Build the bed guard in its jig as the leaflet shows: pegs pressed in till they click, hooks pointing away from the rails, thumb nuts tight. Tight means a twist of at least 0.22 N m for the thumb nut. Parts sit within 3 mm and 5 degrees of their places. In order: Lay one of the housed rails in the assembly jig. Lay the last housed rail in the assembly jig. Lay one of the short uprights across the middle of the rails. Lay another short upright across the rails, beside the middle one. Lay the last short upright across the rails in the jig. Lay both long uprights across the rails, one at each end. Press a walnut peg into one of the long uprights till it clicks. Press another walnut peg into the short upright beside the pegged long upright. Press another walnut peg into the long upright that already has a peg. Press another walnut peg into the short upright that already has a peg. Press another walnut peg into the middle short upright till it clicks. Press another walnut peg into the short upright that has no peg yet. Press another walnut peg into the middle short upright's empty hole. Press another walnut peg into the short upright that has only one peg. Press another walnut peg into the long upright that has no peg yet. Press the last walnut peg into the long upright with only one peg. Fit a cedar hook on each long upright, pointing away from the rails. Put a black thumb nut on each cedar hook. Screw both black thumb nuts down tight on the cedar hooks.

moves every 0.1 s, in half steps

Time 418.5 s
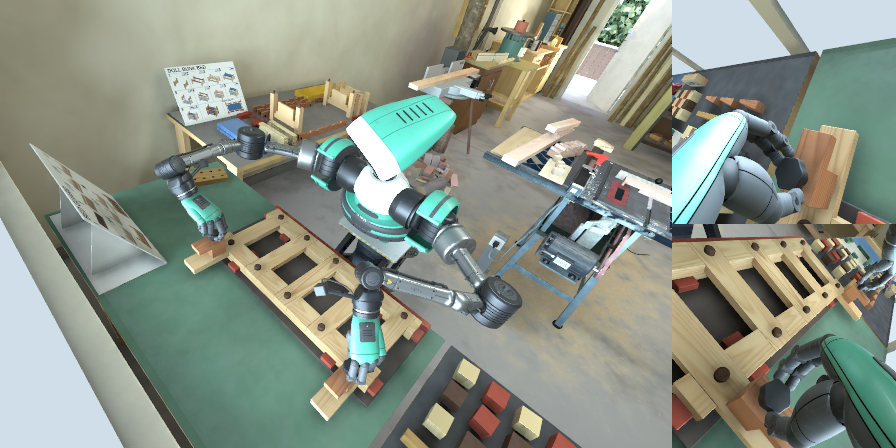C541 R433678431500600498591500459031t514524624i524571625m506569625r490540566l478539559e447643510 L538679336501600499490501599032t514477624i524430625m506431625r490459566l479461559e619646366

R502500504500608500500t504536486i498480494m500484494e508502604 L502498500500608500500t504467489i498516496m499515494l501500497
R502498502500618500500t505532488i498481495m500487495r500500497 L502498500500616500500t503469489r500500497l501499497
R502500502500616500500t506531489m500486495r500500497l500500498 L500498500500618500500t502470490m500515495r500500497
R502500502498614500500t507527491i497484496m499487496l500500498 L500498498500616502500t502473491i499515496m500514495l500500498
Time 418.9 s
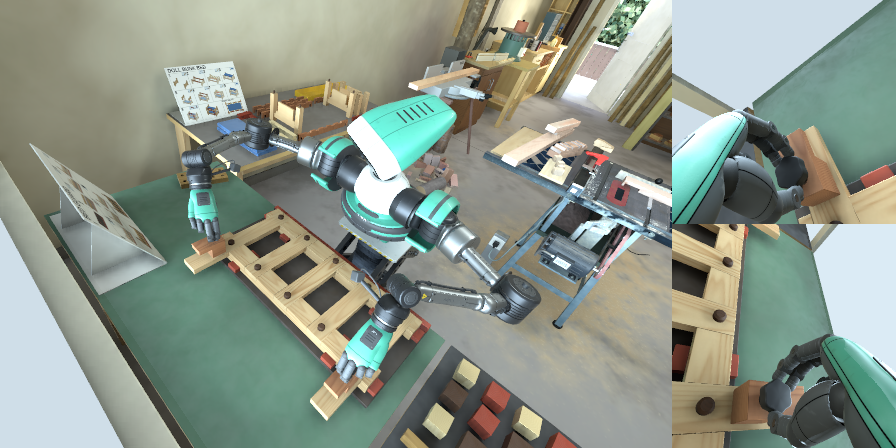C541 R432678431499600500536500407028t512526624i525569625m506568624r490540562l479540556e449643529 L538679336502600498563500578029t516475624i523430625m506432625r490459562l479460556e634648371

R502500500498612500500t507522494i497487497m500490497r500500497l501501498 L500498498500612502500t501476493i499513497m500512496r500500497l500500498
R502500500498610500500t506518495i498490497m500493498l501501498 L500498498500608502500t500479494i499511498m500510497l500500498e500500500
R502500500500608500500t505512497i498492498m500496498r500501497l500501498 L500498498500608502500t500483495i499508498m500508497r500499497l500499498
R504500500500610502500t505509498i499494498m500498499l500500498e495482484 L500498498502610502500t499486496i499507498m500507497l500499498
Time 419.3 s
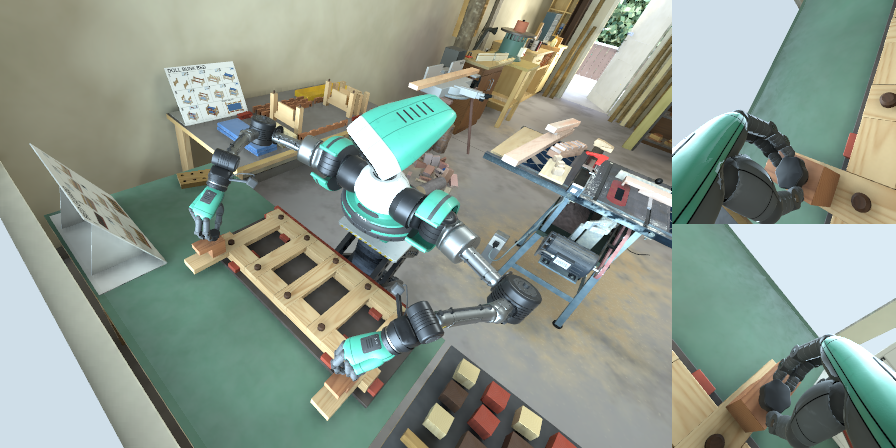C541 R432678432500600500452500412029t514524624i524570625m506567624r491541558l479541553e452643537 L538679336500600497600500503030t515475624i524430625m506432625r490459558l479460553e635649372

R504500498500614502500i498493498r499501498l500500498 L498500500502614500500t499488497i499506498m500506498r499499498
R502500498500616502500t505513497i499491498m500496499l500501499 L498498500500616500500i499508498r499499498l500499499e411502468
R502500496500618500500t505520495i498488497m500493498r499501499 L498498500500618500500t500482495i499510498m500509497l500499499
R502500496500618502500t506525493i498486497m500491497e484462397 L500498500502618500500t501478494i499511498m500511497r500499499
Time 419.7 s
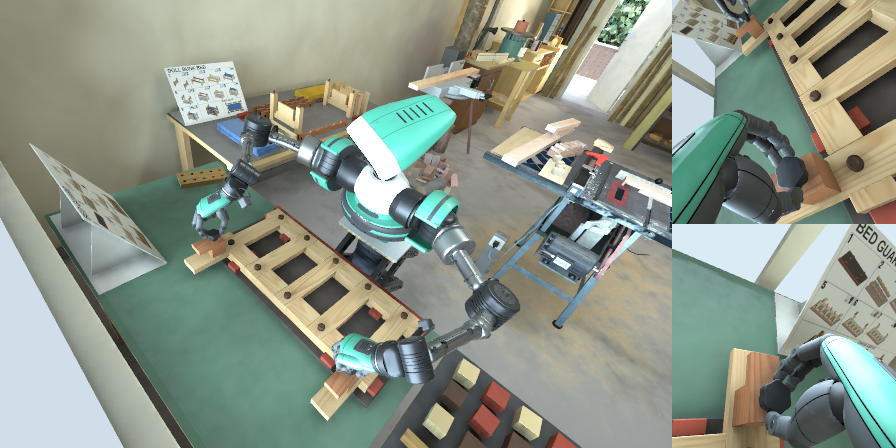C541 R433679432501600499403500474029t514524624i524569625m506567624r490542557l478542552e449639526 L537679336498600498570500429030t515476624i524430625m506432625r490458556l478458551e619650366

R502498496502602502500t504515496i499492498m500495498 L500498500502602500500t500487497i499507499m500507498
R500498496502564502500t501502500i500499500m500499500 L500498500500564498500t500498500i500501500m500501500r500500501
R500498496502514500500t501499500i500502500m500501500r500499500l500499500 L500498502500512498500t500501500i500499500m500499500l500501501
R500498498500456500500t502499500i500502500m500502500 L502498500500454498500t500502500i500498500m500498500e548498504
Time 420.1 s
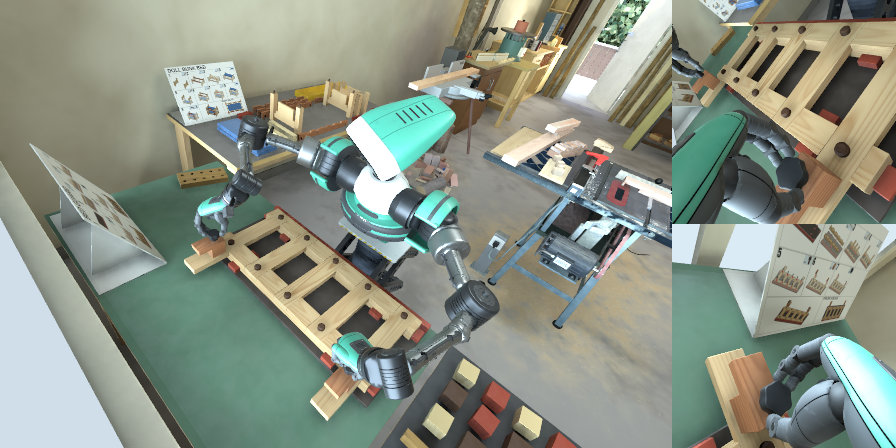C541 R433678431501600500400501506032t512522624i524570625m506568624r490541557l478541552e448635514 L537679336498600499544500410033t514478624i524429625m506430626r490458557l478459552e605649364

R500500498500414500500t502498500i500503500m500503500 L502498500500414500500t500502500i500498500m500498500
R500498500500398502500t501498500i500503500m500503500 L502498500500396500500t501502500i500497500m500497500
R500500502500396502500t500497500m500503500 L502500500500394500500t500503500i500497500m500497500
R500500502498394500500t500498500e515520573 L502500500500394500500i500498500r500501500
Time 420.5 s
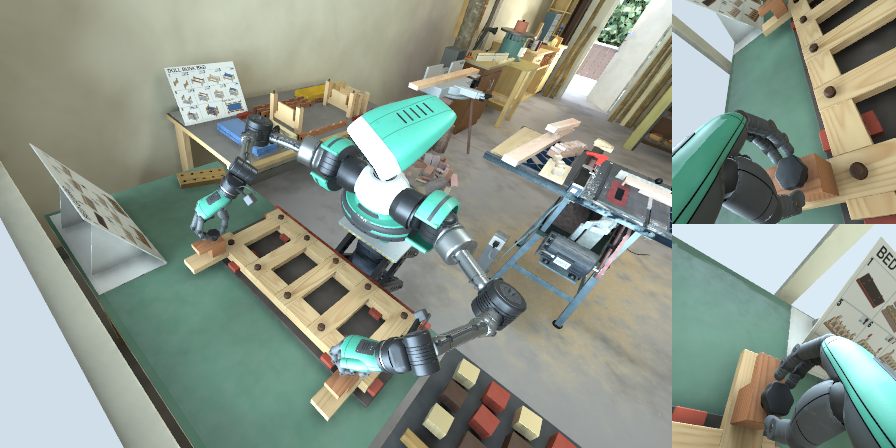C541 R433678431499600501420500439038t514519624i524573625m506572625r490541557l478541552e449640529 L538679336500600498592499461039t515480624i524426626m506427626r490458557l478459552e624650367

R500500500498394498500t501499500i500501500m500502500r500500502l501499502 L500498502500394502500t500502500m500498500r500501504l501502502
R498498500498394500500m500502500r500499506l501499505 L500498502500394502500l501501505
R498500500498396500500i500501500r500500505 L502498502500394502500l501501505
R498500500498396498500m500501501r500500503 L500500502500394502500i499500500m501499500r500500502e525488513
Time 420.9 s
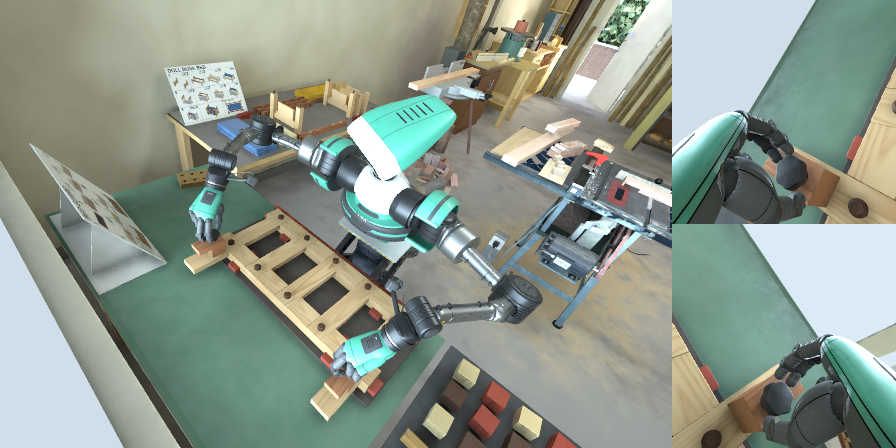C541 R433678431498600500474500404040t515519624i524574625m506574625r490540562l479540556e452643537 L538679336501600498597499525041t515481624i524425626m506426626r490459561l479461556e636649372

R498500500500396498500r500500502l500500502 L500500502500396502500r500500502l500501502
R498498498500394498500r500500502 L500498500498396500500r500500502l500500502
R500500498500394498500r500500502l500500502 L500500500498396500500r500500502
R500500498498394498500r500500502l500500502e481494417 L498500500500394500500r500500502l501500502
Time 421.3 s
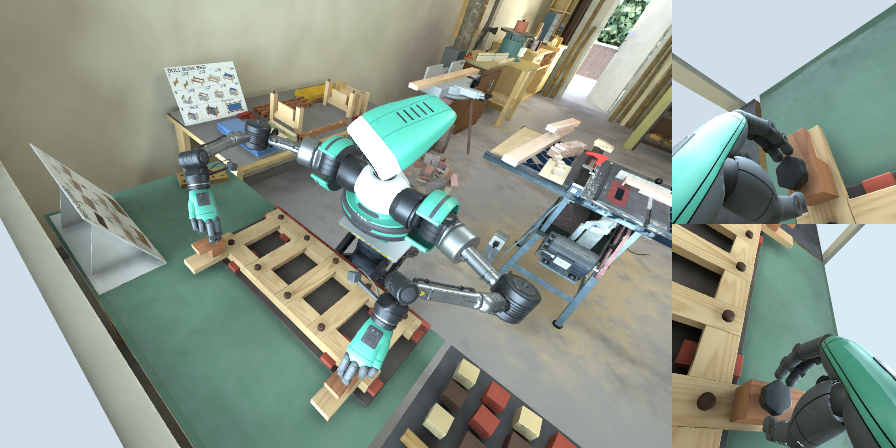C541 R433678431499600499553500415041t515519624i524575625m506575626r490540564l478540558e449643528 L538679336500600498547501588041t515481624i523425626m507425626r490459564l478461559e634648371

R502500498500394498500t500504500i500496500m500495500r500500502 L498500500500394498500t500495500i500505500m500505500r500501503
R502498498500394500500t500505500i500495500 L498498500500394498500m500506500e411484472
R502500498502410500500i500495500m500494500 L500500502498410498500t500495500i500506500m500506500
R502498500502448500500t500504500i500496500 L500498502498448498500i500502499m500502499
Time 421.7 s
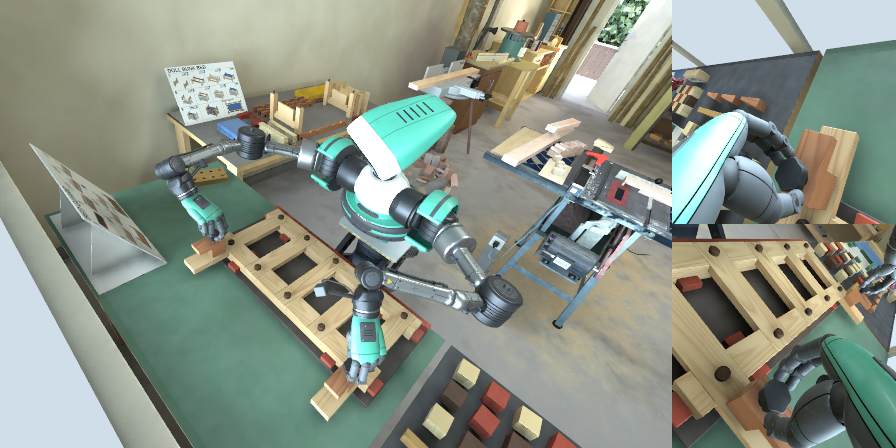C541 R433678430500600498594500466032t515523624i524571626m506569626r490540566l478540559e447642509 L538679336500600499482501598033t514478624i524430626m507430626r490460566l479461560e619645366

Rt501510498i499494499m500495498r500500499 Lt502482496i499508498m499508497r500499498l500499498
Rt502525492i499487496m500489495r500500497l501500498 Lt504469490i498514496m499514494r500500497l500500497
Rt503533488i498483495m500485494 Lt505466488i498516496m499515494r500500497l501500497
Rt503529490i498484496m500488495r500500497l501501497 Lt504469489i498517495m500516494r500500497l501500497
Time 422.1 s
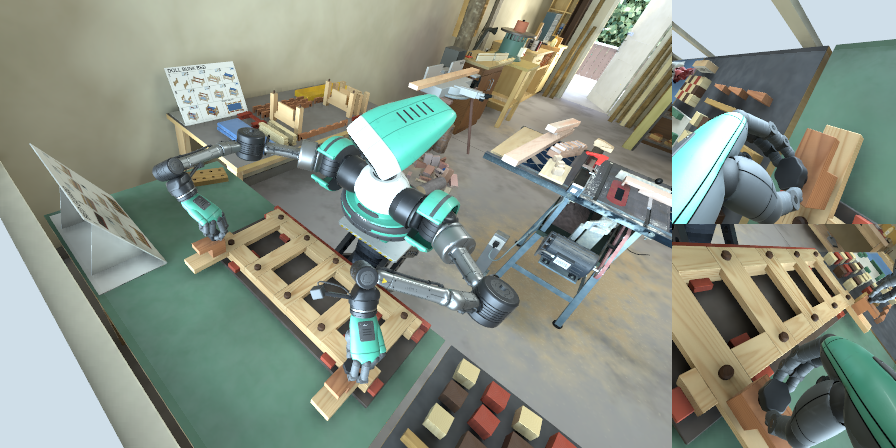C541 R433678431499600498595500469028t515525624i524570625m506567625r490540563l479540557e447642507 L538679336501600499480501598029t514475624i523431625m506431625r490460563l479461557e616645366

Rt503527492m500487496r500500497 Lt504473491i499515496m500514495r500500497
R502498500500502500500t502518495i499488497m500491497l501500498 L502498500500502500500t504476493i499513497m500512496r500500497l500500498
R500500500500510500500t502514497i499491498m500494498r500500497l500500498 L502498500500508500500t503479494i498511497m499510497r500500497l500500498
R500500502500544500500t501512497i499493498m500495498l500500498 L502500500500544500500t502482496i498509498m500508498l500500498
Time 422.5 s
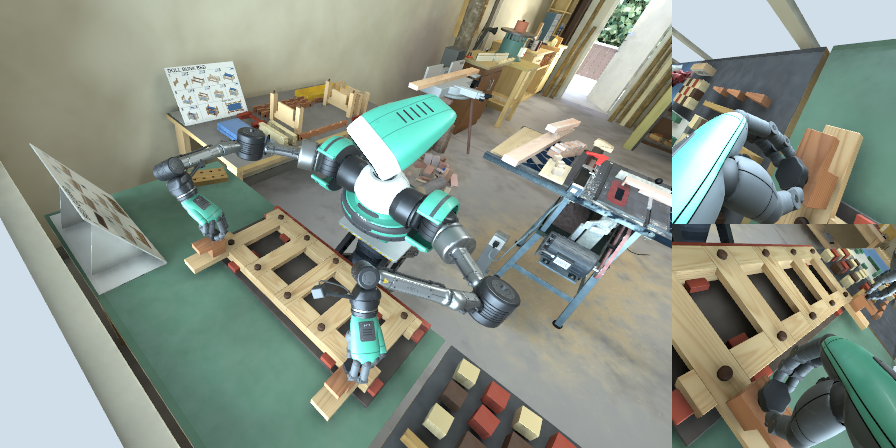C541 R433678431500600499594500467029t515524624i524570625m506567625r490540560l479540555e447643507 L538679336501600499482501598029t515476624i524431625m506432625r490460560l479461555e617645366

R500500502500584500500t501510498i499494499m500496499r500501497l500500498e502500586 L500500498502584500500t501485496i499508498m500507498r500499497l500499498
R500500502500610500500r500501497l500501498 L502500500500610500500t501487497i499507499m500505499l500499498
R500500502498616500500t503513497i499493498l500501498 L502500500500618500500t500488497
R500500502498616500500t504516496i499492498m499494498r500501498l500501498 L500500500500616500500m500505498r500499499l500499499e569504529
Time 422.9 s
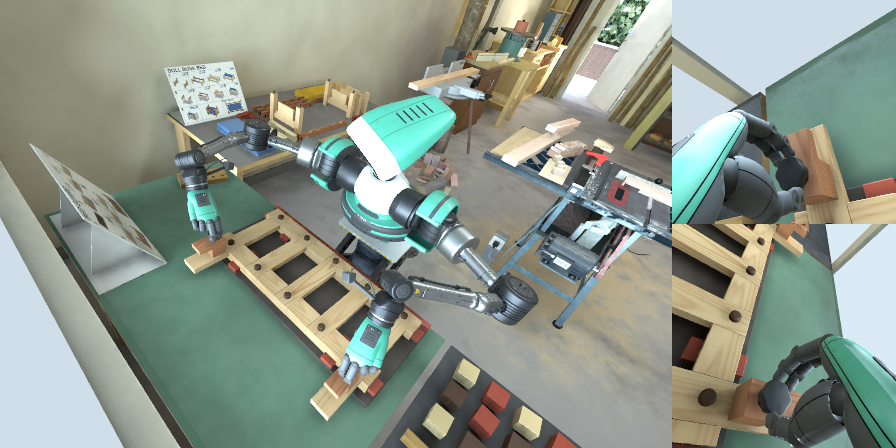C541 R432678431499600500552500415030t513524624i524569625m507567625r490541557l478541552e448643526 L538679336502600498548500588030t516476624i524430626m506432626r490459557l479460552e632648370

R502500502498614500500t504515496 L500500500500614502500l500499499
R502500500498612500500t504516496m499493498r500502499 L500500500500612502500r499499499
R502500500498608500500t504518496i498490498e511492530 L502500498500608502500t499487497i499508498m500506498r499499499l500499499
R502500500500608500500t505519495m500492497 L500500498502608502500t499486497i499509498
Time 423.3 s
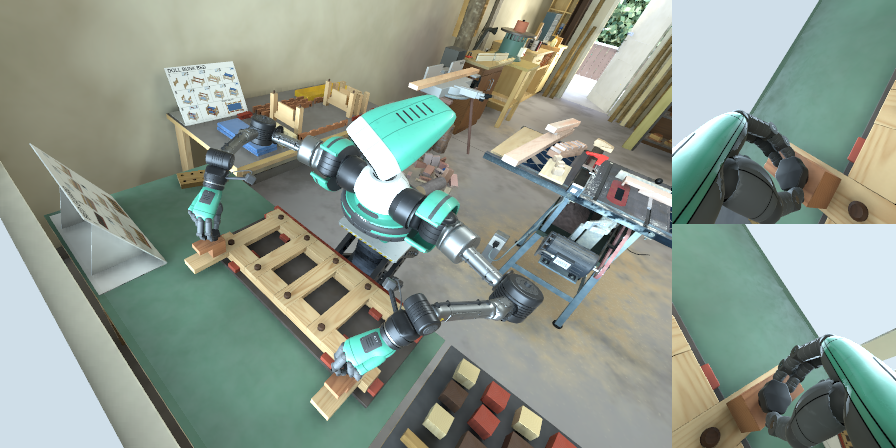C541 R432678432500600500468500405029t514524624i524569625m506567625r490543556l478541551e452643537 L538679336501600497598500520030t515476624i523431626m506431625r490458556l478458551e637649373

R502500498500610502500 L500500498502610502500t499485497m500507498r500499499
R502502498500614502500m500493497 L500500500502614500500
R502500498500616502500t504518496m500494498e483470433 L500500500500616500500t500485496e409504468
R502500496500618502500 L498500500500618500500t500487497m500507498
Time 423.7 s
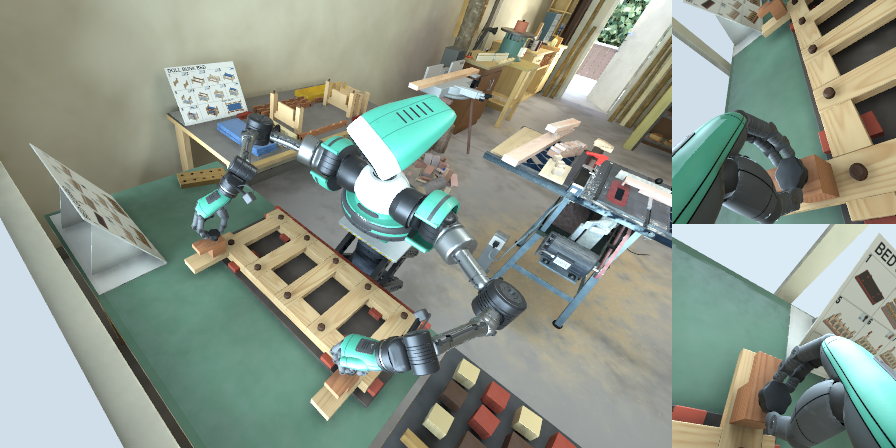C541 R433678432500600499410500457029t514524624i523569625m506566625r490543556l478541551e450639530 L538679336499600498582500443030t514476624i524431626m506431625r490457556l478458551e624650367

R502500496502618502500 L498500500500618500500t500488497i499508498m500506498e383490477
R500500496502600502500t503510498i500495499m500497499 L500500500502598500500t500493499i500504499m500503499
R500500496502560502500t501501500i500499500m500499500e496482440 L500498500502558498500t500499500i500501500m500501500
R500500496502504500500t501499500i500501500m500501500 L500498500500504498500t500501500i500499500m500499500
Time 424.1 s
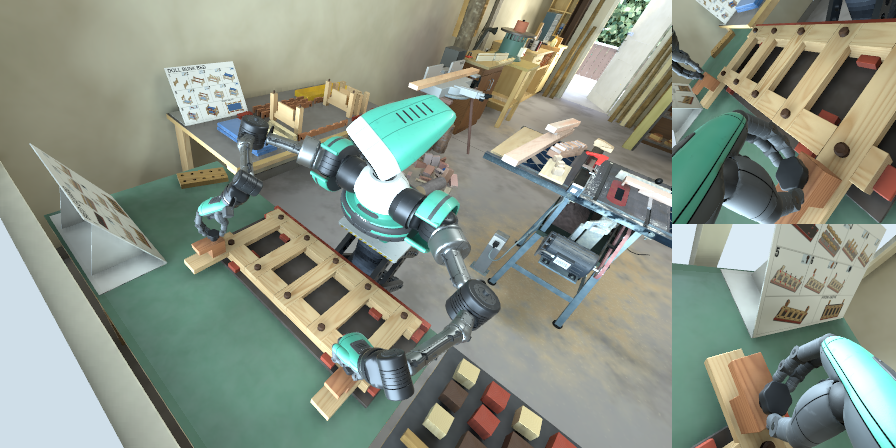C541 R433679432500600500401500512031t511522624i524569626m506567625r490543556l478541551e448635514 L537679336498600500540501408032t515477625i524430626m506431626r490457556l478458551e605649364

R500500498502444500500t502499500i500502500m500501500 L502500500498444498500t499501500i500498500m500498500
R500500498500404500500t502499500i500503500m500502500 L502500500498404500500t499502500i500498500m500497500
R502500500500390500500t501498500i500503500m500502500e512526595 L502500500500386500500t500502500i500497500m500497500e615500523
R500498502500388500500t500496500i500504500m500504500 L502498500502384502500t500504500i499496500m500496500r500502502l500501501
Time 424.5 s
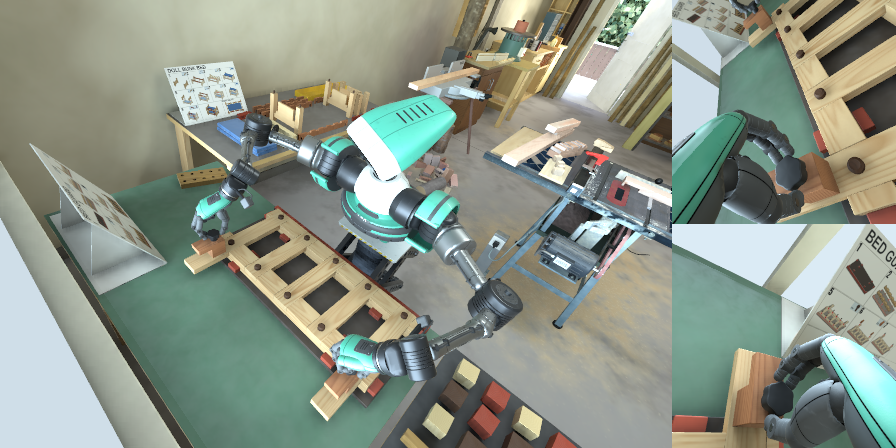C541 R433679431500600501414500449036t513520624i524572626m505570625r490543556l478541551e449638527 L538679336500600498587499451037t514479625i524427626m506427626r490457556l478458551e621650366

R500498502498386500500t500497500m500503499 L502498500502384502500t501503500i500497500r500502506l501502505
R498500500498386500500t500499500 L500500502500386502500t501493500i500507500m500507500r500502510l501503509
R498500500498390500500t501500500m500502500r500498504l500500503 L500498502500388502500t501490500i500513500m500512500
R498498500498392500500m501502501r500499504l500499503 L498498502500404504500t501495499i500503499m500502499
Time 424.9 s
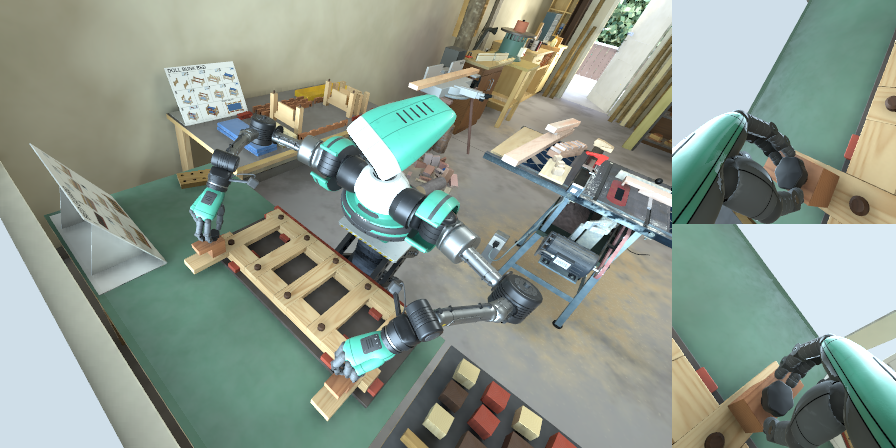C541 R433679431499600500475500403041t514518624i524575626m506574625r490542558l478541553e452643537 L538679336501600498596500527031t514477625i525430627m506430627r490460565l479461559e636649372

R498498500498392498500r500498507l501497504e493498482 L500498500498444504500t502486497i499506498m500505497r500499500l500499500
R498500498498392498500l501498505 Lt504470490i498512496m500512494r500500497l501500497
R500498496498390498500r499500504l500500503 L500498498500498500500t506460483i497519494m499518492l501500497
R500500498500388498500r500500502l500500503 Li497520493r500500497l501500497
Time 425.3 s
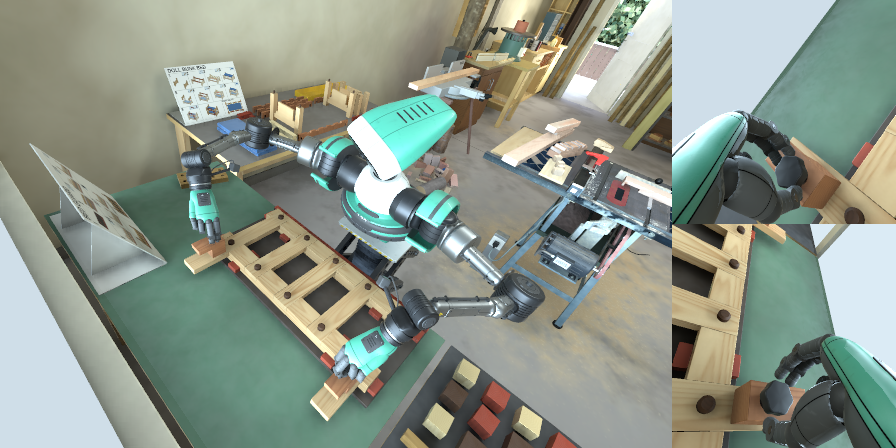C541 R433678431499600499549499413041t514518624i524575626m506575625r490541564l478539557e449643529 L538679336500600498591501542028t515474624i524430625m506431625r490460563l479461557e638648373

R500498498500386498500t501501500r500500502e482496399 Lt505461483i497522493m499520492r500500497l501500497
R500500498500386500500t501504500i500495500m500496500r500499502l501500502
R502500498502386500500t501509500i500490500m500490500e497490382 Lr500500497l500500498
R502498498502400500500t500512500i500488500m500489500l500500501 Ll500500498
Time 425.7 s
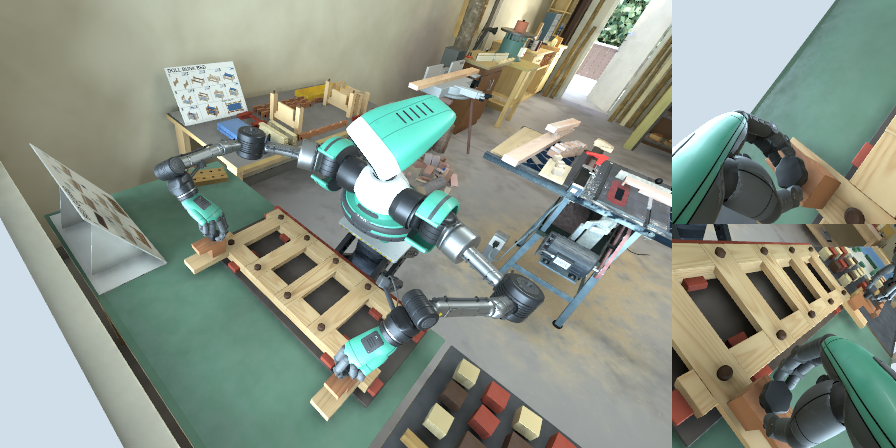C541 R433679431500600498597500474032t515522624i524570626m506569626r490540566l479539559e447642508 L538679336500600498591501542028t515474624i525431625m505432625r490460560l479461554e638649373

R502498500502440500500t500505499i500498499m500499499
R500498502502478500500t501520494i498491496m499494496r500501498l500500498 Lm500518492r500499498l500499498
Rt503534487i497484494m499488493r500500497
R500498500t503537485i497480494m499484493l501500497
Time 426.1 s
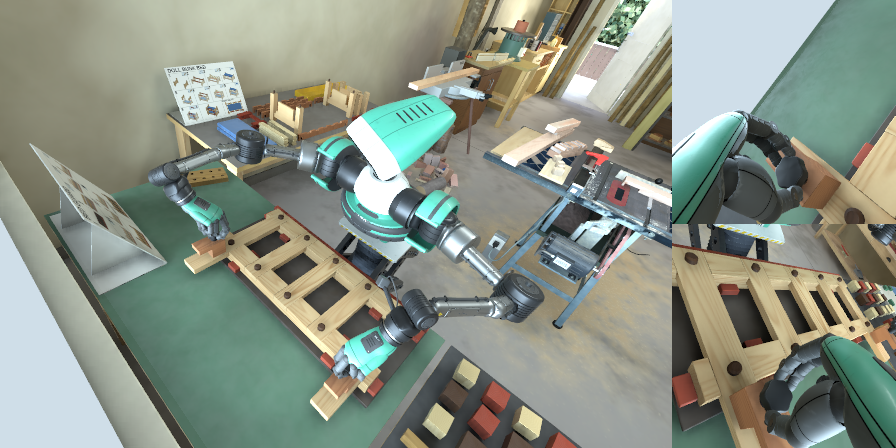C541 R433679431500600498600500491029t515526624i524570625m506568624r490540564l479539558e447642501 L538679336500600498591501542028t515474624i525431625m506432625r490459558l479460552e638649373

Rt504537485i498477493m500482493r500500497l501501497 L500498500r500499499l500499499
Rr500500497
R500498500500512500500r500500497l501500498 L500498500500514500500
R500498502500552500500t504538484i496478493r500500497l500500498 L500498500500554500500r499499499l500499499
